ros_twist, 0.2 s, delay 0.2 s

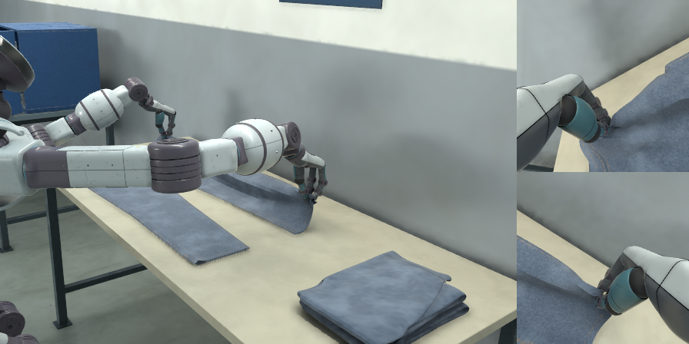R 974 -425 106, 10 0 -99, 99 -1 10, 0, tips 22 44 154, 30 65 156, 6 64 154. L 950 470 96, 9 1 -100, -99 -12 -9, 0, tips 21 -45 154, 31 -62 155, 6 -62 154. Base. Camera -172 -1633 733, 58 75 -32, 80 -60 3

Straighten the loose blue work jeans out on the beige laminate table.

right_twist: {linear: {x: -0.099, y: -0.002, z: 0.044}, angular: {x: -0.02, y: -0.16, z: -0.01}}
right_gripper: {position: 0.000}
right_thumb: {thumb_x: 0.000, thumb_y: 0.000, thumb_z: 0.000}
right_index: {index_x: 0.000, index_y: 0.000, index_z: 0.000}
right_middle: {middle_x: 0.000, middle_y: 0.000, middle_z: 0.000}
left_twist: {linear: {x: -0.068, y: 0.007, z: 0.064}, angular: {x: 0.04, y: -0.18, z: -0.13}}
left_gripper: {position: 0.000}
left_thumb: {thumb_x: 0.000, thumb_y: 0.000, thumb_z: 0.000}
left_index: {index_x: 0.000, index_y: 0.000, index_z: 0.000}
left_middle: {middle_x: 0.000, middle_y: 0.000, middle_z: 0.000}
cmd_vel: {linear: {x: 0.000, y: 0.000}, angular: {z: 0.00}}
